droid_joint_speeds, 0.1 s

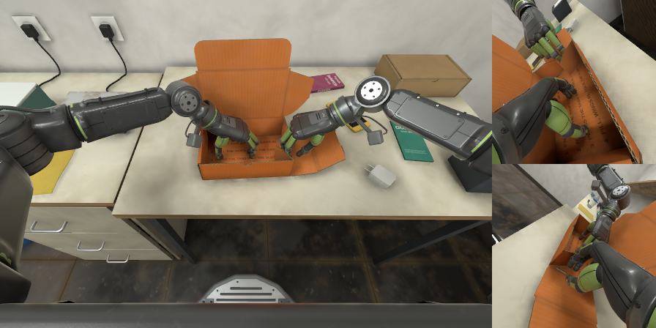R joints 69 49 -77 91 119 -60 -65, 459 -132 46, -1 19 -98, -5 98 20, 14, tips 15 32 124, 24 61 125, 6 62 125, -10 40 66, -22 39 59. L joints 77 33 -90 91 97 -49 -32, 476 28 16, 0 -1 -100, -13 99 -1, 71, tips 16 -2 124, 24 -91 125, 7 -87 124, -10 -41 62, -22 -40 56. Torso joints 408. Base. Head 0 55. Camera 91 -1 516, 57 0 -82, 0 -100 0

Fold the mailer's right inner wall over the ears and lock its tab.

[-0.02, 0.16, 0.11, -0.10, 0.12, -0.21, -0.20, 0.84, 0.004, -0.014, -0.005, 0.000, 0.013, 0.000, 0.000, 0.016, 0.000, 0.000, 0.000, 0.000, 0.000, 0.000, 0.000, -0.01, 0.00, 0.00, -0.01, 0.00, 0.00, -0.01, 0.29, 0.000, 0.000, 0.000, 0.000, 0.000, 0.000, 0.000, 0.000, 0.000, 0.000, 0.000, 0.000, 0.000, 0.000, 0.000, 0.000, 0.000, 0.000, 0.00, 0.00, 0.00]
